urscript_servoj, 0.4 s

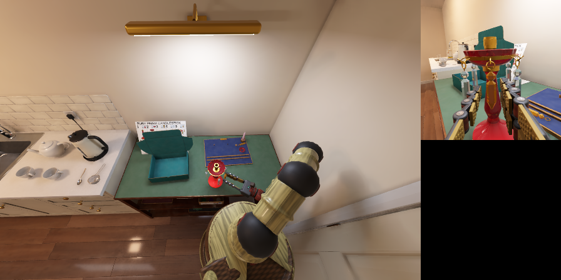R joints 66 56 45 99 78 86 -20, 373 -101 162, 79 61 1, 61 -79 0, 33. Torso joints 414. Base. Camera 45 157 1080, 58 -24 -78, -38 -93 0
servoj([1.1444, 0.9809, 0.7906, 1.7221, 1.3532, 1.4979, -0.3471])
rq_move(191)
set_torso([0.414])
set_base([0.000, 0.000, 0.0000])

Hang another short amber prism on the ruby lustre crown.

servoj([1.1801, 0.9778, 0.7814, 1.7180, 1.3117, 1.4820, -0.3253])
set_base([0.000, 0.000, 0.0001])
